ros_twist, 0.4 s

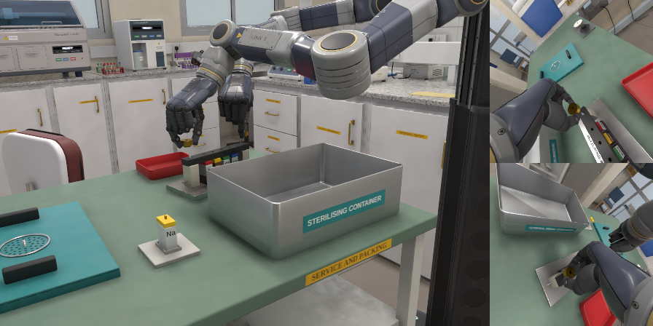R 498 73 116, 0 0 -100, 15 99 0, 10, tips 15 29 124, 15 64 125, 7 45 63, -10 43 56, -22 42 51. L 618 185 123, 0 0 -100, -80 -60 0, 11, tips 15 -29 124, 15 -64 125, 7 -45 62, -10 -43 56, -22 -42 51. Base. Camera 464 1079 347, 3 -95 -30, -100 -2 -3

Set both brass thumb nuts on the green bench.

right_twist: {linear: {x: -0.066, y: 0.073, z: -0.076}, angular: {x: -0.01, y: 0.00, z: -0.90}}
right_gripper: {position: 0.000}
right_thumb: {thumb_x: 0.000, thumb_y: 0.000, thumb_z: 0.000}
right_index: {index_x: 0.000, index_y: 0.000, index_z: 0.000}
right_middle: {middle_x: 0.000, middle_y: 0.000, middle_z: 0.000}
right_ring: {ring_x: 0.000, ring_y: 0.000, ring_z: 0.000}
right_little: {little_x: 0.000, little_y: 0.000, little_z: 0.000}
left_twist: {linear: {x: 0.048, y: 0.072, z: -0.066}, angular: {x: -0.01, y: 0.01, z: -0.91}}
left_gripper: {position: 0.000}
left_thumb: {thumb_x: 0.000, thumb_y: 0.000, thumb_z: 0.000}
left_index: {index_x: 0.000, index_y: 0.000, index_z: 0.000}
left_middle: {middle_x: 0.000, middle_y: 0.000, middle_z: 0.000}
left_ring: {ring_x: 0.000, ring_y: 0.000, ring_z: 0.000}
left_little: {little_x: 0.000, little_y: 0.000, little_z: 0.000}
cmd_vel: {linear: {x: 0.000, y: 0.000}, angular: {z: 0.000}}
